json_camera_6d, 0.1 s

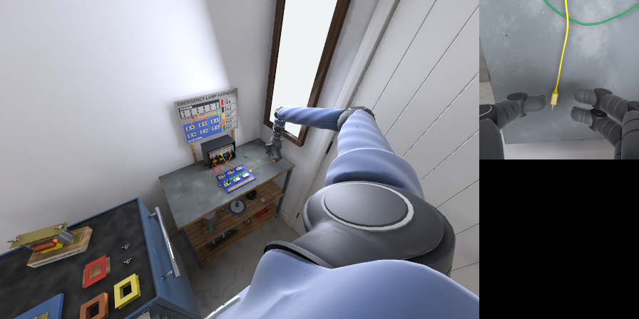R 253 -16 1215, -1 74 67, -44 -60 66, 34, tips 0 -29 159, 15 28 160, -15 28 160. Base. Head -41 41. Camera 1641, 0 -75 -67
{"arm": {"position": [0.253, -0.016, 1.215], "rotation": [-0.896, 0.295, -0.332, -0.444, -0.603, 0.662], "gripper": 0.034, "thumb": [0.000, -0.029, 0.159], "index": [0.015, 0.028, 0.160], "middle": [-0.015, 0.028, 0.160]}, "base": [0.000, 0.000, 0.000], "head": [-0.718, 0.721]}

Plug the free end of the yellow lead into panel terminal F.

{"arm": {"position": [0.257, -0.007, 1.225], "rotation": [-0.897, 0.296, -0.329, -0.443, -0.600, 0.666], "gripper": 0.034, "thumb": [0.000, -0.030, 0.159], "index": [0.015, 0.028, 0.160], "middle": [-0.015, 0.028, 0.160]}, "base": [0.000, 0.000, 0.000], "head": [-0.718, 0.721]}
